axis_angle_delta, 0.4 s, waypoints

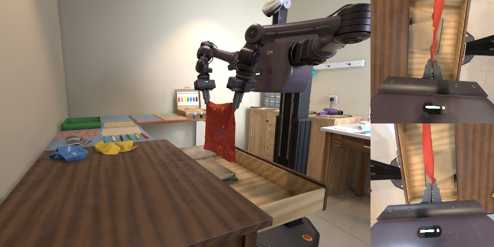R 403 -128 374, 0 34 -94, 100 -1 0, 2. L 404 129 374, 0 -33 -94, -100 0 0, 2. Base. Camera 955 869 451, -38 -91 -17, -92 39 0

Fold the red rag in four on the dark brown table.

right position: 0.2 0.1 -0.1; rotation: -0.58 0.69 0.44 0.2; gripper: 0.0
left position: 0.2 0.1 -0.1; rotation: -0.57 0.71 -0.41 0.2; gripper: 0.0
base: 4.4 5.5 0.1
